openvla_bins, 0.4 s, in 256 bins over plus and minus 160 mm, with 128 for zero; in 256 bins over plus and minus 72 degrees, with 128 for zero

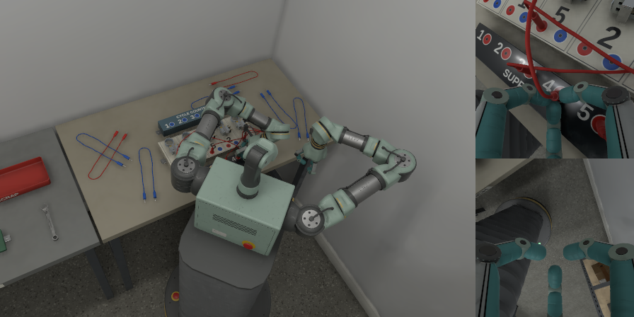R 284 30 1680, -11 56 82, 88 44 -18, 24, tips 0 -20 132, 17 10 133, -17 10 132. L 6 -16 1839, -71 40 58, 0 -82 57, 6, tips 0 14 133, 9 -8 132, -5 -5 129. Base. Camera 1540, 11 -57 -81

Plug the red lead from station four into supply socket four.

128 128 128 128 128 128 43 128 128 128 128 128 128 128 128 128 128 131 128 127 151 112 0 128 128 128 128 128 128 128 128 128 128 128 128
